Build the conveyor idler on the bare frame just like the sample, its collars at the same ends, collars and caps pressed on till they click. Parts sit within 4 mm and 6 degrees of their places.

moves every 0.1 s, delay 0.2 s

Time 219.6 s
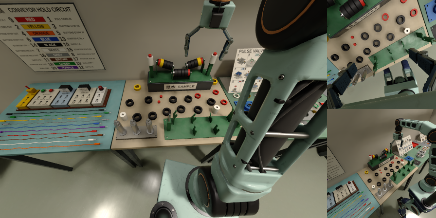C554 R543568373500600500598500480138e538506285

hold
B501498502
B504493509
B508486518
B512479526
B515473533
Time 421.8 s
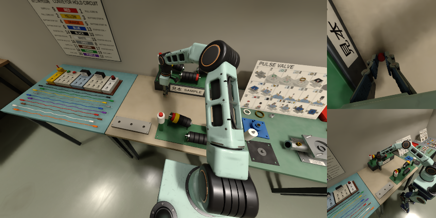C554 R502655401500600500470500405020e543548332

R536475466e525465468
R537477465e523467466
R538479465e520471465
R538479465e518473462
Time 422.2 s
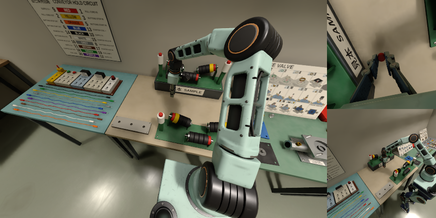C554 R516643389500600501470501405020e554532320

R540480464e515474461
R539481464e511476460
R538482465e507478460
R539483464e504480459
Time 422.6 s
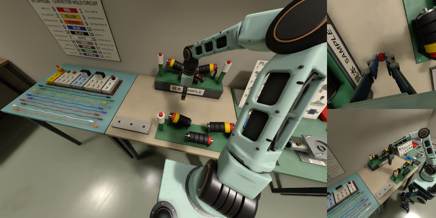C554 R533633374500600501470501405020e562518303

R539483464e500481460
R539484465e494483461
R539484464e489485463
R539484463
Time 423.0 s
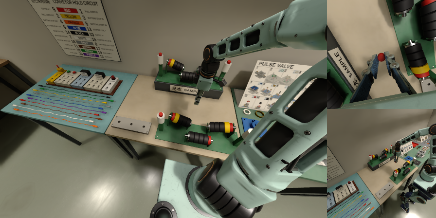C554 R550626358500600501470501405020e563509284

R539485464
R539486464
R539486464
R539487464
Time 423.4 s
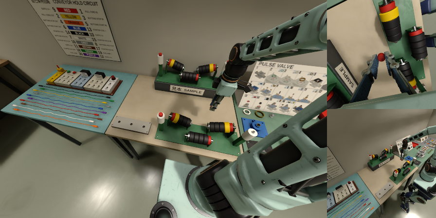C554 R568619342500600501470501405020e556503268

R540487463
R540488463499500500500
R539490464
R541491463
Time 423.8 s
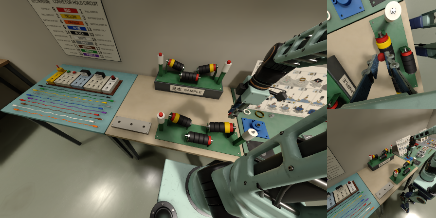C554 R586613326500600501470501405020e546500260

R539494464
R530500471
R522504480
R512504490
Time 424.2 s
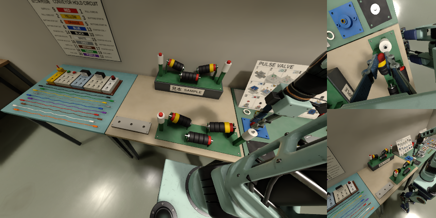C554 R603609311499600501470501405020e545500258

hold
hold
hold
hold
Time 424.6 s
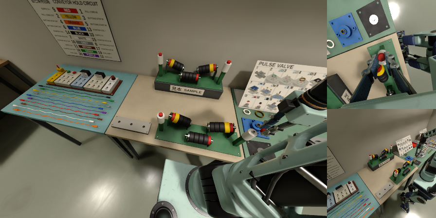C554 R609610305500600500470500405020e547500258

R492501503
R485503506
R486506506
R492509503
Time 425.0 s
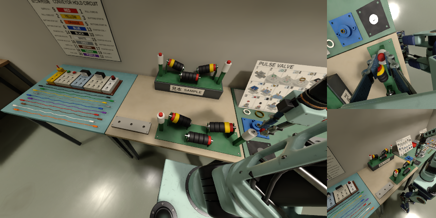C554 R608611306500600500470500405020e546500258

R497508501
R499507500
R500506500
R501507500
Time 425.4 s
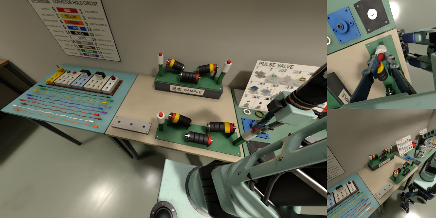C554 R604614307500600500470500405020e545500258

R500508500
R500509500
R500511500
R500514501
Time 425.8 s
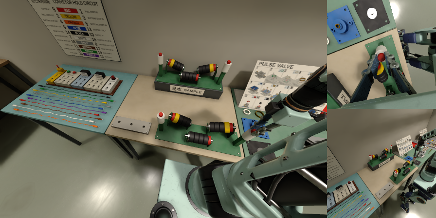C554 R604616307500600500470500405020e547500258

R500515500
hold
hold
hold
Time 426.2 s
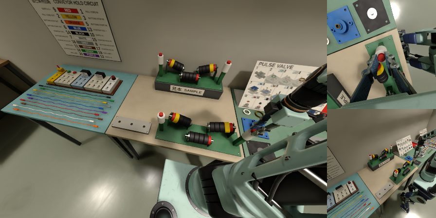C554 R604617308501600500470500405021e549500259

R500509501
R500505501
R500501500
R500498500
hold
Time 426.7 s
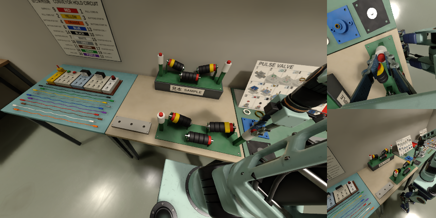C554 R604617307500600500470500405020e548500259

R500497501
hold
hold
R500499500
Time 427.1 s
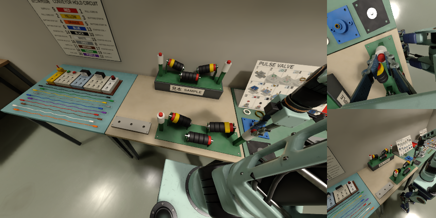C554 R604617307500600500470500405020e547500258

R500500500500500500521
hold
hold
hold
hold
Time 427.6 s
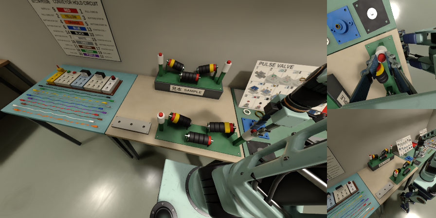C554 R604617307501600500470500405031e548500258

hold
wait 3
Re503501497
hold
hold
